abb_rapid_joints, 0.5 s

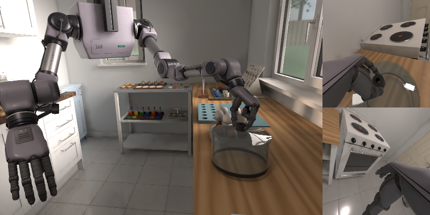R joints 22 23 85 23 -71 -2, 592 -425 986, 0 0 -100, 100 0 0, 96, tips 15 -12 123, 26 105 124, 5 106 125, -16 106 122, -40 102 103. L joints 48 -6 51 2 -62 16, 734 178 1014, 0 -26 -97, -99 -14 4, 15, tips 14 -25 124, 22 -67 125, 5 -44 64, -12 -41 56, -28 -39 52. Torso joints 575. Base. Camera 1102 -439 1276, -78 57 -27, 60 80 -4
T_ROB_R: MoveAbsJ [22.0,22.7,85.4,23.2,-70.8,-1.9], vmax, fine, tool0;
T_ROB_R: g_MoveTo 96.0;
T_ROB_R: Set_thumb [15.0,-12.0,123.1];
T_ROB_R: Set_index [25.9,105.4,124.4];
T_ROB_R: Set_middle [5.0,106.3,125.3];
T_ROB_R: Set_ring [-16.1,106.2,121.7];
T_ROB_R: Set_little [-39.7,102.0,103.2];
T_ROB_L: MoveAbsJ [48.1,-5.7,50.6,1.8,-61.9,15.9], vmax, fine, tool0;
T_ROB_L: g_MoveTo 15.5;
T_ROB_L: Set_thumb [14.1,-24.9,124.1];
T_ROB_L: Set_index [22.2,-66.8,125.4];
T_ROB_L: Set_middle [5.0,-43.9,63.7];
T_ROB_L: Set_ring [-11.6,-41.5,56.5];
T_ROB_L: Set_little [-27.5,-39.2,51.6];
Set_torso [575.3];
Set_base [0.0,0.0,0.0];

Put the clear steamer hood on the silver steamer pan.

T_ROB_R: MoveAbsJ [22.1,22.7,85.3,23.2,-70.8,-1.9], vmax, fine, tool0;
T_ROB_L: MoveAbsJ [47.1,-1.0,72.5,7.9,-83.0,13.9], vmax, fine, tool0;
T_ROB_L: g_MoveTo 0.8;
T_ROB_L: Set_thumb [19.2,-56.0,113.0];
T_ROB_L: Set_index [19.2,-36.7,112.4];
T_ROB_L: Set_middle [5.0,-44.8,62.7];
T_ROB_L: Set_ring [-11.6,-43.5,55.5];
T_ROB_L: Set_little [-27.5,-40.2,50.6];
